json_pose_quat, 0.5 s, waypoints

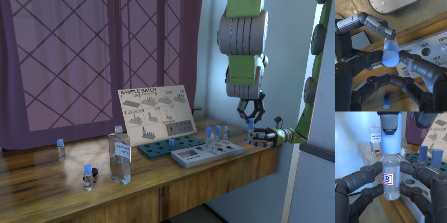R 296 -125 851, 34 94 0, 94 -34 0, 19, tips 19 -17 146, 18 18 145, -18 17 146, -18 -17 146. L 315 -127 927, 0 0 -100, 38 93 0, 16, tips 19 16 145, 18 -17 146, -18 -5 141, -18 4 140. Base. Camera -347 646 1206, 85 -47 -25, -48 -88 1
{"right": {"position": [0.296, -0.125, 0.851], "rotation": [0.405, -0.579, -0.405, -0.581], "gripper": 0.019, "thumb": [0.019, -0.017, 0.146], "index": [0.018, 0.018, 0.145], "middle": [-0.018, 0.017, 0.146], "ring": [-0.018, -0.017, 0.146]}, "left": {"position": [0.315, -0.127, 0.927], "rotation": [0.001, -0.191, -0.982, -0.001], "gripper": 0.016, "thumb": [0.019, 0.016, 0.145], "index": [0.018, -0.017, 0.146], "middle": [-0.018, -0.005, 0.141], "ring": [-0.018, 0.004, 0.140]}, "base": [0.000, 0.000, 0.000]}

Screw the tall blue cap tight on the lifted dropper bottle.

{"right": {"rotation": [0.406, -0.579, -0.404, -0.580], "gripper": 0.004, "thumb": [0.019, 0.017, 0.126], "index": [0.018, -0.028, 0.115], "middle": [-0.018, -0.029, 0.114], "ring": [-0.018, 0.029, 0.114]}, "left": {"position": [0.299, -0.139, 0.927], "rotation": [0.000, -0.690, -0.724, 0.000], "gripper": 0.001, "thumb": [0.019, -0.015, 0.127], "index": [0.018, 0.027, 0.115], "middle": [-0.018, 0.026, 0.118], "ring": [-0.018, -0.027, 0.119]}}
